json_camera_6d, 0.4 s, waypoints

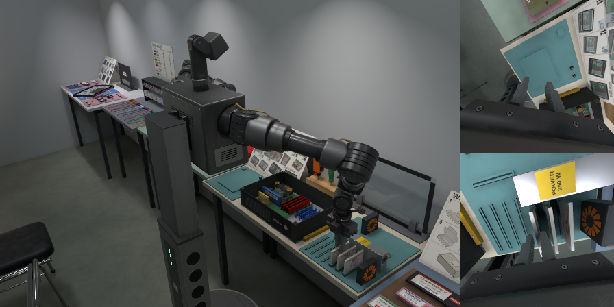R 425 352 1486, 7 91 42, 56 31 -77, 15. L -9 -55 2084, 7 90 42, 99 -3 -11, 33. Base. Camera 1054, -7 -91 -42
{"right": {"position": [0.425, 0.352, 1.486], "rotation": [0.826, -0.285, 0.487, 0.560, 0.312, -0.767], "gripper": 0.015}, "left": {"position": [-0.009, -0.055, 2.084], "rotation": [0.084, -0.426, 0.901, 0.994, -0.027, -0.105], "gripper": 0.033}, "base": [0.000, 0.000, 0.000]}

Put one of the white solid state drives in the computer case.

{"right": {"position": [0.426, 0.372, 1.495], "rotation": [0.826, -0.285, 0.486, 0.560, 0.313, -0.767], "gripper": 0.015}, "left": {"position": [-0.008, -0.055, 2.084], "rotation": [0.084, -0.426, 0.901, 0.994, -0.027, -0.105], "gripper": 0.034}, "base": [0.000, 0.000, 0.000]}
